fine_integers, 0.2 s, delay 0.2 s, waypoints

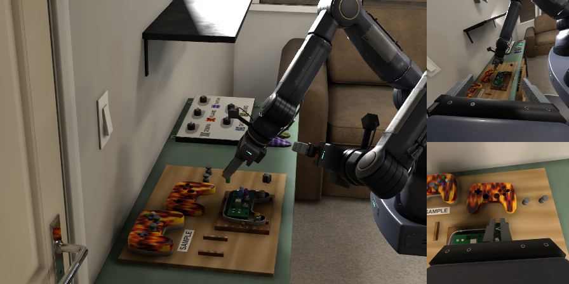R 559 12 915, 56 0 -83, 0 -100 0, 10. L 323 346 1132, 44 -86 -26, -86 -31 -40, 110. Base. Camera 358 1631 1700, 14 -91 -39, -99 -15 1
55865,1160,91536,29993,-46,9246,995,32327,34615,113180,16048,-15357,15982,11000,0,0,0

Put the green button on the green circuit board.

53494,3427,91136,29992,-119,9199,0,32341,34567,113193,16050,-15371,15987,11000,26,54,-1
